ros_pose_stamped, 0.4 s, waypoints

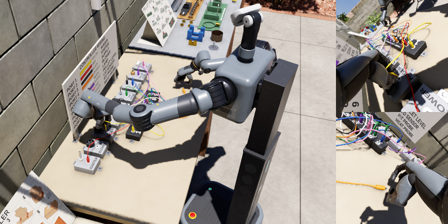R 475 -257 34, 1 0 -100, 92 38 1, 10, tips 17 28 107, 26 64 109, 6 44 74, -13 41 66. L 599 315 81, 0 -5 -100, 1 100 -5, 4, tips 17 -34 123, 24 -55 124, 6 -53 124, -14 -43 57. Base. Camera -343 1288 1361, 38 -64 -66, -85 -53 3
right_pose: {position: {x: 0.4751, y: -0.2572, z: 0.0343}, orientation: {x: 0.557, y: 0.831, z: 0.005, w: 0.005}}
right_gripper: {position: 0.0099}
right_thumb: {thumb_x: 0.0169, thumb_y: 0.0278, thumb_z: 0.1075}
right_index: {index_x: 0.0256, index_y: 0.0645, index_z: 0.1088}
right_middle: {middle_x: 0.0056, middle_y: 0.0441, middle_z: 0.0744}
right_ring: {ring_x: -0.0131, ring_y: 0.0405, ring_z: 0.0662}
left_pose: {position: {x: 0.5989, y: 0.3145, z: 0.0810}, orientation: {x: 0.003, y: 1.000, z: -0.027, w: 0.000}}
left_gripper: {position: 0.0036}
left_thumb: {thumb_x: 0.0172, thumb_y: -0.0340, thumb_z: 0.1230}
left_index: {index_x: 0.0242, index_y: -0.0552, index_z: 0.1240}
left_middle: {middle_x: 0.0056, middle_y: -0.0529, middle_z: 0.1237}
left_ring: {ring_x: -0.0136, ring_y: -0.0430, ring_z: 0.0566}
base: {forward: 0.0000, left: 0.0000, turn_left: 0.000}

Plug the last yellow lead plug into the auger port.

right_pose: {position: {x: 0.4671, y: -0.2498, z: 0.0151}, orientation: {x: 0.540, y: 0.842, z: 0.010, w: 0.002}}
right_gripper: {position: 0.0103}
right_thumb: {thumb_x: 0.0169, thumb_y: 0.0279, thumb_z: 0.1075}
right_index: {index_x: 0.0249, index_y: 0.0646, index_z: 0.1088}
right_middle: {middle_x: 0.0056, middle_y: 0.0441, middle_z: 0.0745}
right_ring: {ring_x: -0.0133, ring_y: 0.0405, ring_z: 0.0663}
left_pose: {position: {x: 0.5991, y: 0.3149, z: 0.0764}, orientation: {x: 0.003, y: 1.000, z: -0.021, w: -0.004}}
left_gripper: {position: 0.0000}
left_thumb: {thumb_x: 0.0174, thumb_y: -0.0437, thumb_z: 0.1199}
left_index: {index_x: 0.0242, index_y: -0.0512, index_z: 0.1225}
left_middle: {middle_x: 0.0056, middle_y: -0.0461, middle_z: 0.1199}
left_ring: {ring_x: -0.0134, ring_y: -0.0422, ring_z: 0.0562}
